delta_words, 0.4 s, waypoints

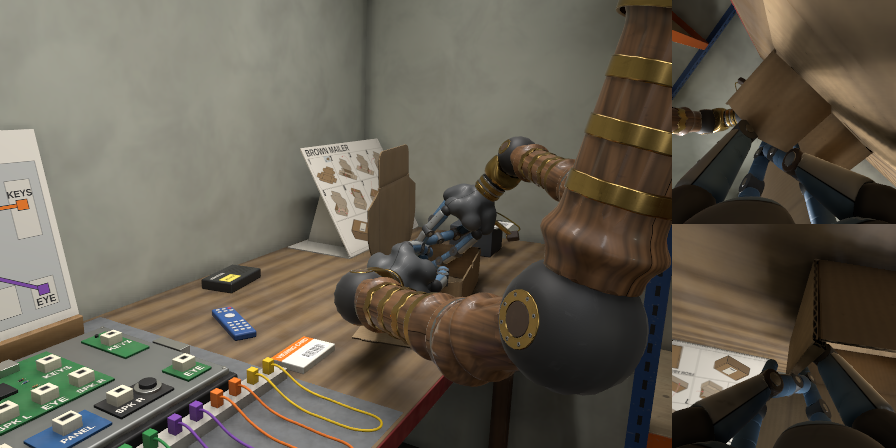R 222 345 1266, -54 79 28, -76 -33 -56, 0, tips 0 36 150, 34 7 190, -1 40 190, -32 4 190. L 169 331 1049, 45 14 88, -7 99 -12, 0, tips 0 -28 161, 32 -5 189, -1 -36 190, -38 -3 191. Base. Camera 401, 0 22 98, 100 -1 0

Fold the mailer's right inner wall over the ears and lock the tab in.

R down 20 away 2 tipaway 1t500490510i484489496m500494499r500500500 L right 2 down 17 near 3 tipaway 2 tipright 1t500498498i505514501m500502500r500527498 B500500500
